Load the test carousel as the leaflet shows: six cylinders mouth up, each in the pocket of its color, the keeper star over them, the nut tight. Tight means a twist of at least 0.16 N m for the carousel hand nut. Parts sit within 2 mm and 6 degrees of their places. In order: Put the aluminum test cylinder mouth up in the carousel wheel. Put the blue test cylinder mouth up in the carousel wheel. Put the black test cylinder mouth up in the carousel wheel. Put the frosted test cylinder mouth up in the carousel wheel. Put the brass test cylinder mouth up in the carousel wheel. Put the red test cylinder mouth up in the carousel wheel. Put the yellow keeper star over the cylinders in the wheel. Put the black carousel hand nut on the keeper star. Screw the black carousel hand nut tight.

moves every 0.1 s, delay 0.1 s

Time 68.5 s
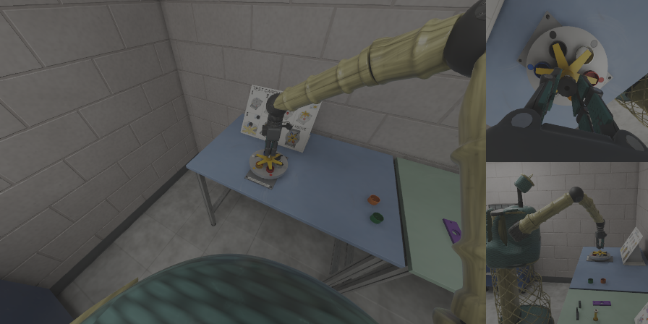C545 R530636401500600500502500400030e590510321

R499501500500449500500
R500500500501450500500
R500500500501449500500e520519501
R500500499500449500500
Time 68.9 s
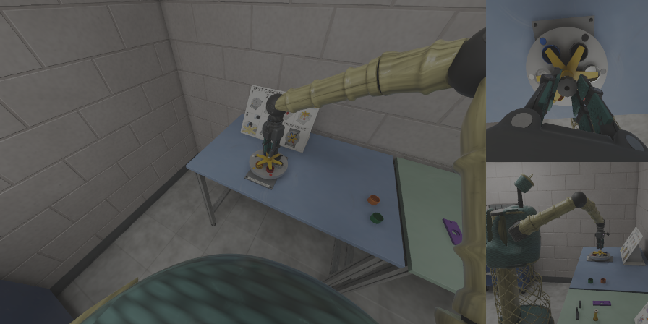C545 R530636401500600500578500437030e602521322

R501500500500449500500e516520502
R500500500500449500500
R500500500500449500500e513519502
R500500500500449500500
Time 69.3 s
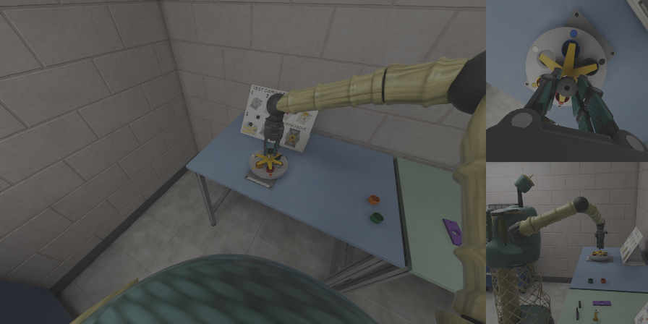C545 R530636401500600500599500510030e608529322

R500501500500452500500e510517502
R500500500500470500500
R500500499500490500500
hold
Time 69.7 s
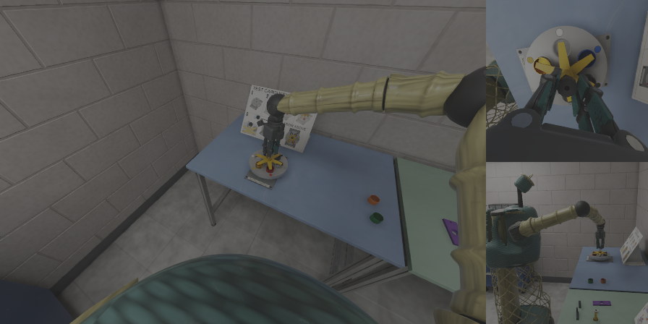C545 R530636401500600500580500560030e611534322

R499500500
R499500500500500499500
hold
R499500500
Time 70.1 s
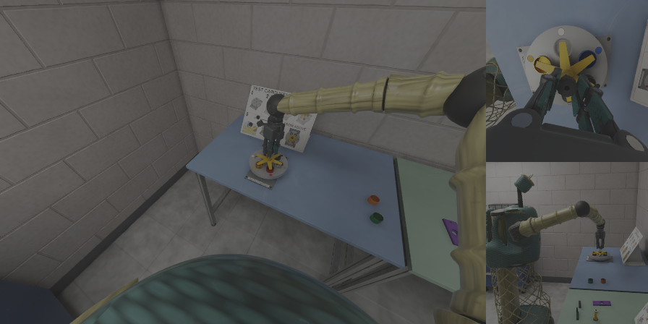C545 R530636401500600500579500562030e610533323

R500503499
R500505499
R500505499
R499504499
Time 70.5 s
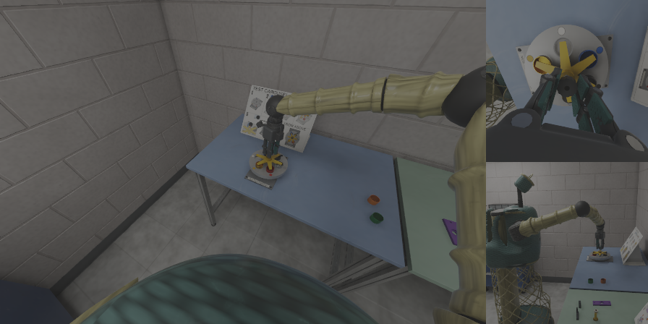C545 R530637401500600500579500561030e610534323

R499504500
R500504500
R500504500
R500505500
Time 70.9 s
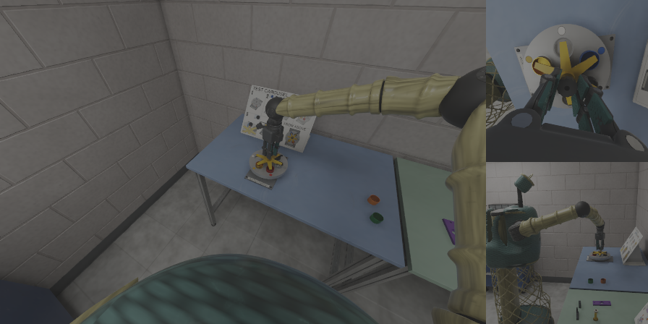C545 R530639401500600500579500561030e610535323

R500505500
R500504500
hold
hold
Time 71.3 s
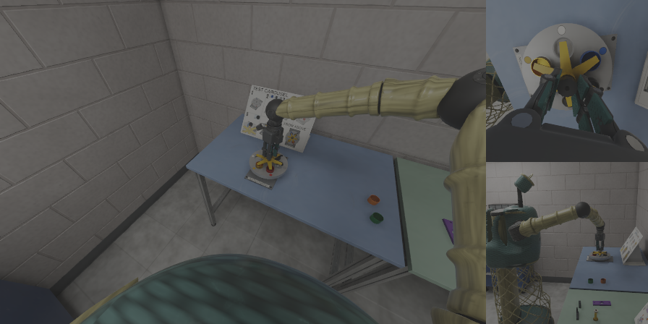C545 R530641401500600500579500561030e610536324

R500502500500522500500e498497500
R500502500500544500500
R500502500500551500500e489485500
R500502500500552500500
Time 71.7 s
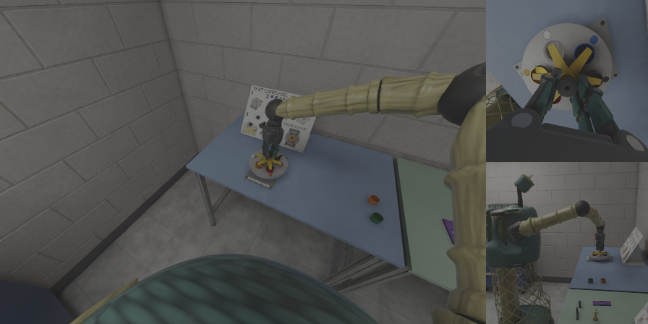C545 R530641401500600500597500524030e609533324

R500502500500552500500e487484499
R500502500500552500500
R500502500500552500500e485483499
R500502500500552500500
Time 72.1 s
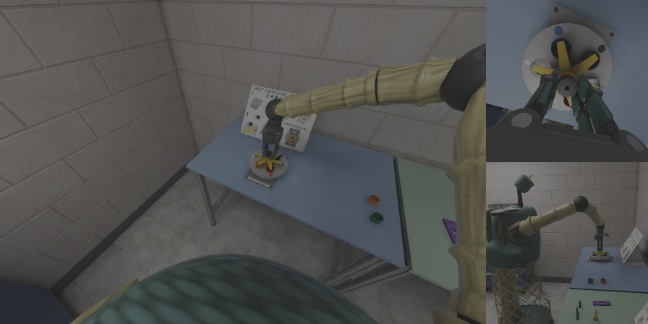C545 R530641401500600500580500440030e601524323

R500502500500552500500e482482499
R500502500500553500500
R500502499500552500500
R500502499500552500500e476481498
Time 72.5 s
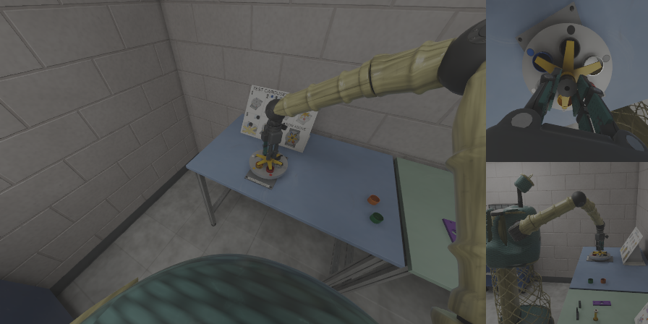C545 R530641401500600500523500403030e595518323

R500502499500553500500
R500502499500553500500
R500502499500552500500e471483498
R500502498499552500500
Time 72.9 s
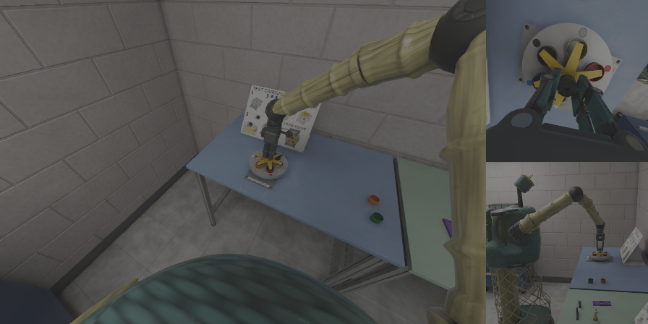C545 R530641402499600500447500415030e583509322

R500502498499552500500
R499502498499552500500
R499502498499552500500e467489498
R499502498499552500500
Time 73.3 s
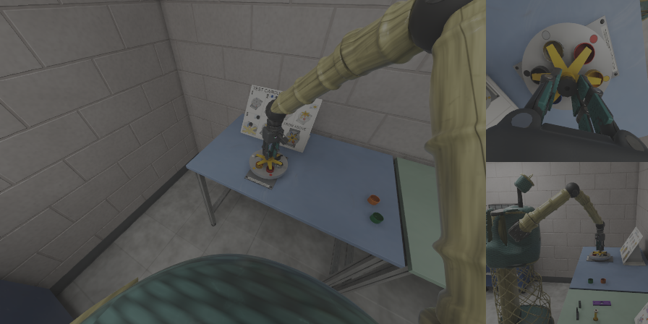C545 R530641402500600501402500478030e569502320

R499502498499552500500
R499502498499552501500
R498502498499552501500
R498502498500552501500e468497497
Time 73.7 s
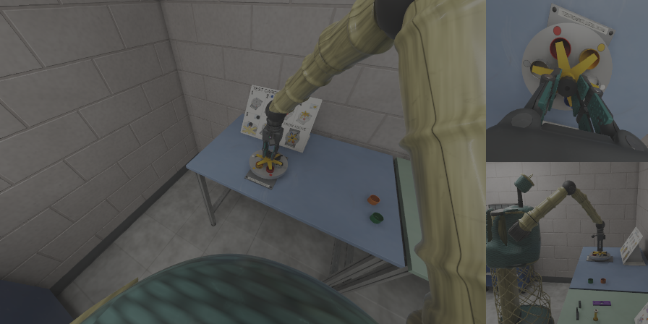C545 R531641402500600500416500554030e554498319

R498502498500549500500e486499499
R498502498500546500500e499500500
R498502498500545501500e500501500
R498502498500545501500e498501500
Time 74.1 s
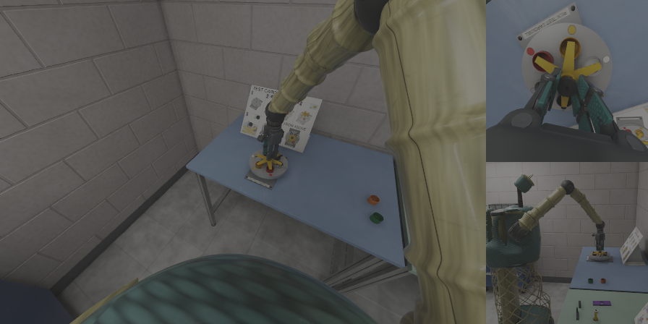C545 R530641401500600500474500597030e546497318

R498502498500545501500e500501501
R498502499500546501500e503501501
R498502499500546501500e504501501
R498502499500545501500e504501501
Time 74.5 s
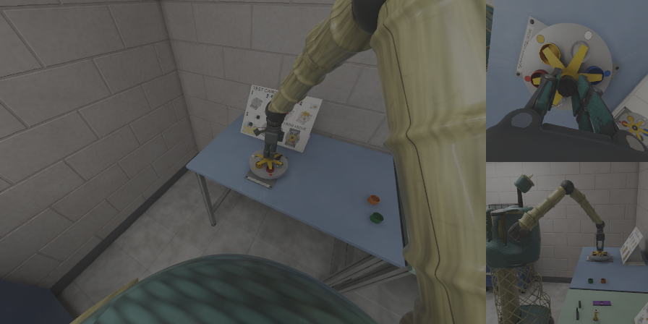C545 R531641401501600500542500591030e545497318

R498502499500544501500e503500501
R498502499500530501500e504501501
hold
hold
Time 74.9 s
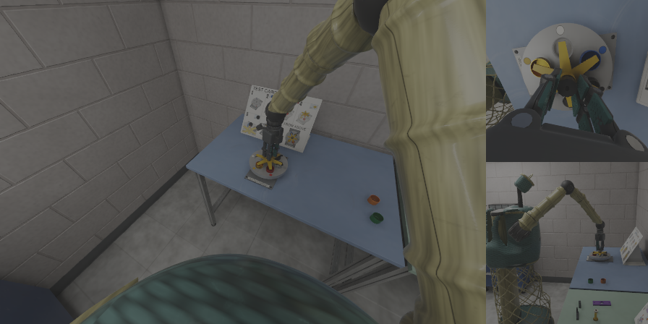C545 R531641401501600500581500558030e546497318

hold
R498502499500500500514
hold
hold
hold
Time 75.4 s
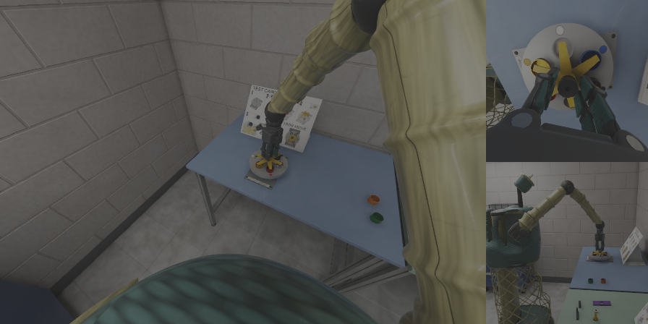C545 R530641401501600500582499558044e545497318

R500500500500492501500
R500500500500472501500e524502503
R500500500500455500500
R501500500500449500500e537506503
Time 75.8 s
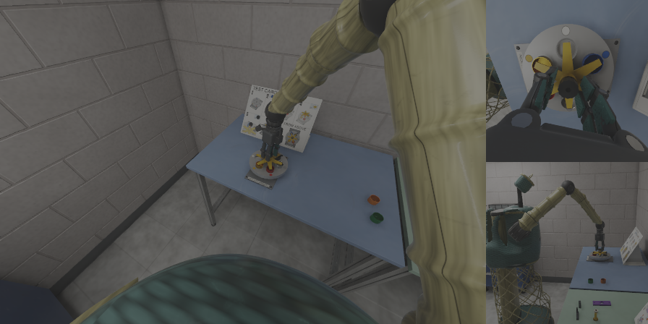C545 R530642401500600500569500572044e550498319

R500499500500448500500
R500499500500449500500e538510503
R500500500500449500500
R500501500500449500500e536514504
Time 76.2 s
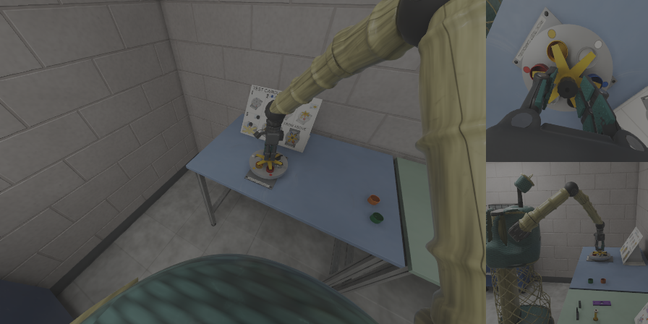C545 R530641401500600500488500599044e570502321

R500500500500449500500
R500500500500449500500e533517503
R499500500500450500500
R500500500500450500500e530519502
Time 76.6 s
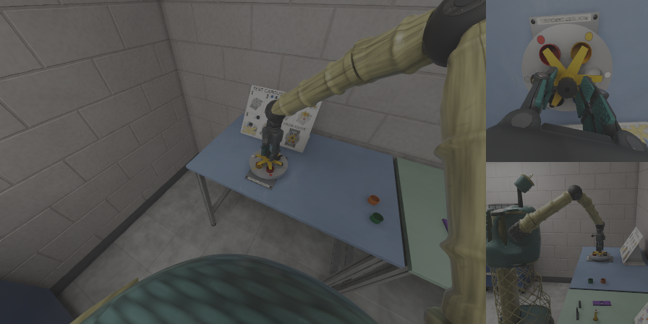C545 R530642401500600500427500569044e581508322

R500500500500449500500
R500500500500449500500
R500500500500449500500e524520502
R500500499500449500500
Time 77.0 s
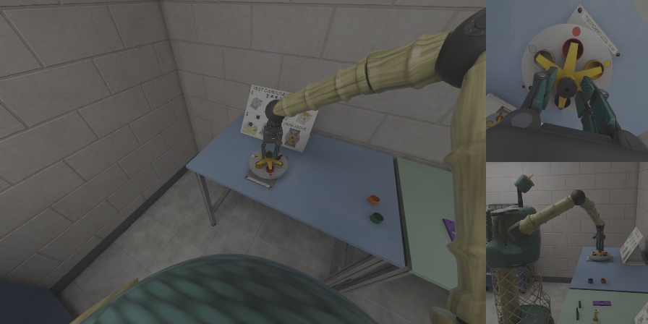C545 R530641401500600500400500498044e592515323

R501500500500449500500e521521502
R500500500500449500500
R500500500500448500500e517520502
R500500500500448500500
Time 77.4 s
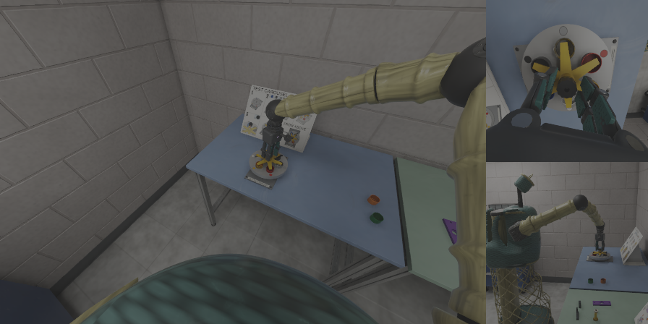C545 R530641401500600500438500422044e603526323

R500501500500449500500e514519501
R499500500500449499500
R500500500500448499500e512518501
R500499500500448500500
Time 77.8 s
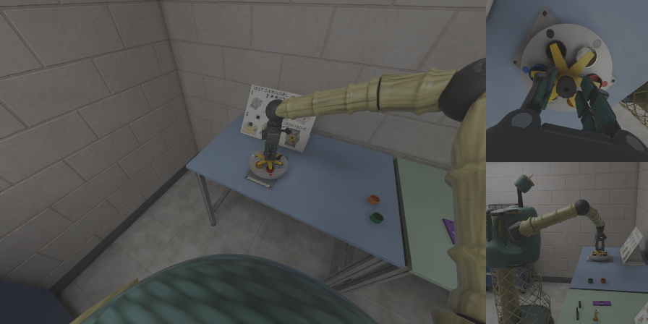C545 R530641401500600500512500401044e609534324

R500501499500449500500e511516500
R500500500500449500500
R500500500500449500500e509515500
R499499500500449500500
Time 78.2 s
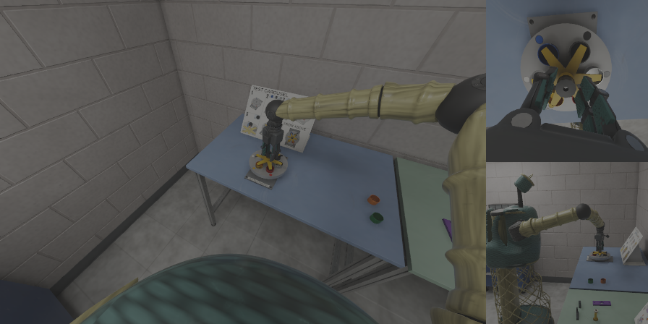C545 R530641401500600500572500431044e612539324

R500501499500449500500e506514501
R500500500500448500500
R500500500500449500500e506512500
R500500500500449500500e507515500
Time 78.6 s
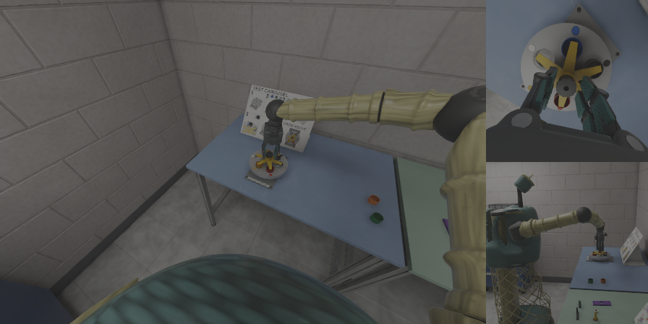C545 R530641401500600500600500502044e615544324

R500500500500456500500
R499500500500477500500
R499500500500494499500
hold
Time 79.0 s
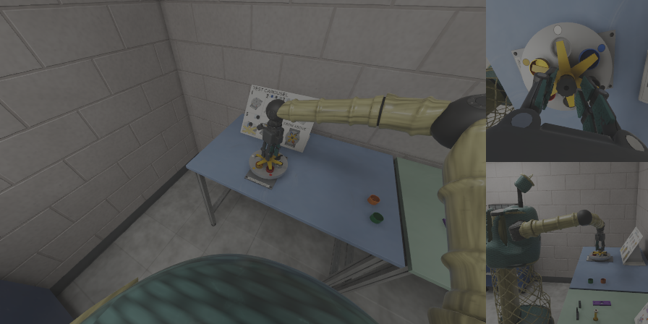C545 R530641401500600500582500557044e617548324

R500500500500500500500
hold
hold
hold
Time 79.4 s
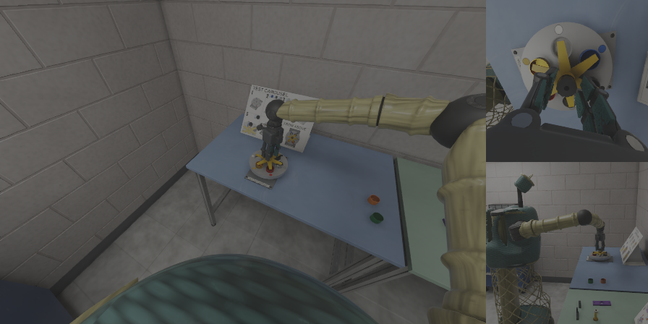C545 R530641401500600500581500558044e617548324

hold
R499499500
hold
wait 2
R500500499500500500475
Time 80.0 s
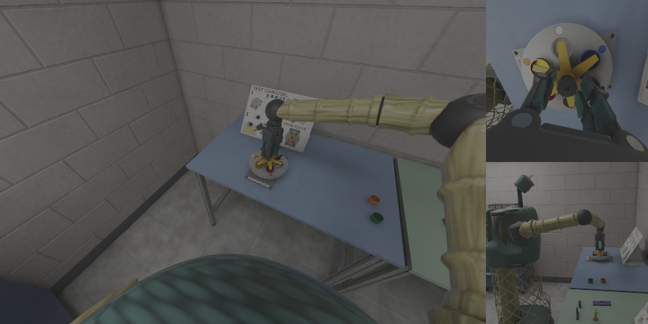C545 R530641401500600500581500558044e617548324

hold
hold
hold
R499500500500508500500
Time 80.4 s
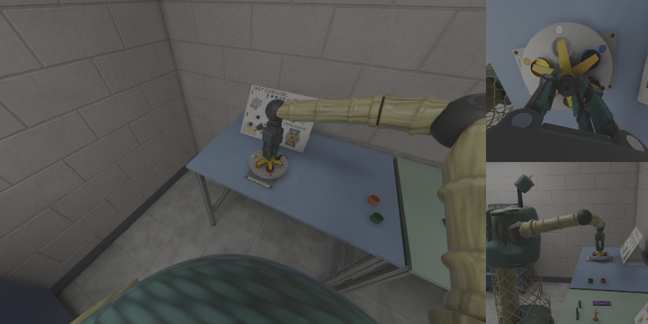C545 R530641401500600500581500558030e617548324

R499500500500528500500e498496500
R499500500500545500500
R499500500500551500500e496491500
R500500500500552500500
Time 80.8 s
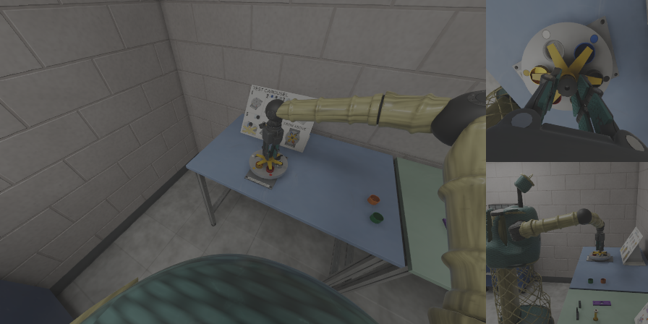C545 R530641401500600500597500523030e615546324

R500500501501553500500e495488499
R500500501501552500500
R500500500500552500500e494487499
R501500500500552500500
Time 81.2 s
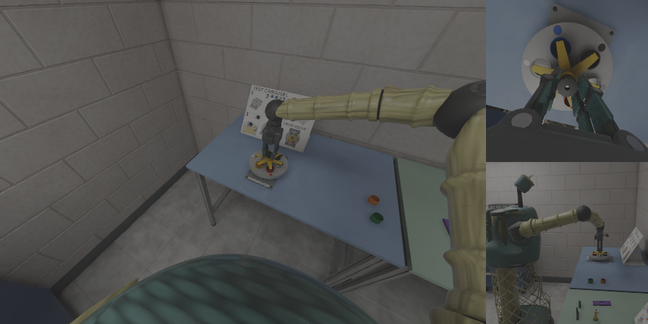C545 R530641401500600500585500447030e613541324

R501500500500552500500e492485499
R501500500501552500500
R501500500501552500500e491484499
R501500499500552500500
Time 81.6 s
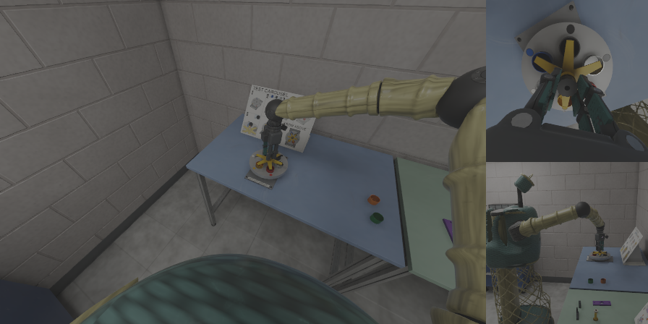C545 R530641401500600500522500402030e609534324

R501500499500552500500e488483499
R501500499500552499500
R501500498500552499500e485481498
R501500498500552500500
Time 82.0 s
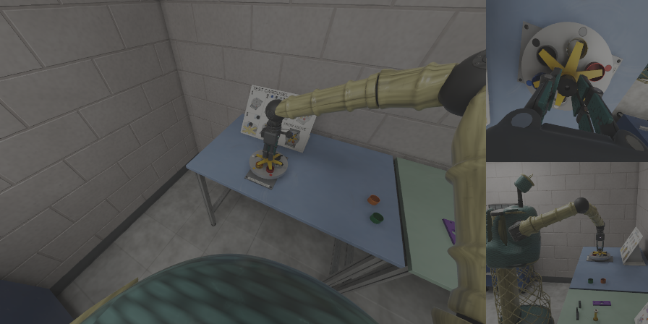C545 R530641401499600500446500416030e604527324

R500500498499552500500e482480498
R500500497499552500500e480481499
R500500497499552500500
R499500497499551500500e476480498
